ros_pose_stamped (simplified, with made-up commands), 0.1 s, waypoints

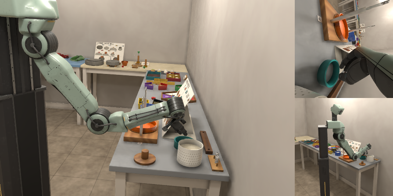R 553 461 87, 35 53 -77, -83 55 0, 14, tips 19 39 149, 31 72 150, 8 72 150, -13 48 80. Base. Camera 1039 -694 632, -50 82 -29, 84 54 5
pose: {position: {x: 0.5535, y: 0.4612, z: 0.0875}, orientation: {x: -0.445, y: 0.830, z: 0.161, w: 0.296}}
gripper: {position: 0.0139}
thumb: {thumb_x: 0.0190, thumb_y: 0.0393, thumb_z: 0.1489}
index: {index_x: 0.0308, index_y: 0.0724, index_z: 0.1498}
middle: {middle_x: 0.0076, middle_y: 0.0723, middle_z: 0.1495}
ring: {ring_x: -0.0134, ring_y: 0.0485, ring_z: 0.0795}
base: {forward: 0.0000, left: 0.0000, turn_left: 0.000}

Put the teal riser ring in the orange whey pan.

pose: {position: {x: 0.5558, y: 0.4650, z: 0.0675}, orientation: {x: -0.445, y: 0.830, z: 0.160, w: 0.296}}
gripper: {position: 0.0146}
thumb: {thumb_x: 0.0190, thumb_y: 0.0390, thumb_z: 0.1487}
index: {index_x: 0.0294, index_y: 0.0715, index_z: 0.1500}
middle: {middle_x: 0.0072, middle_y: 0.0719, middle_z: 0.1495}
ring: {ring_x: -0.0131, ring_y: 0.0488, ring_z: 0.0787}
base: {forward: 0.0000, left: 0.0000, turn_left: 0.001}
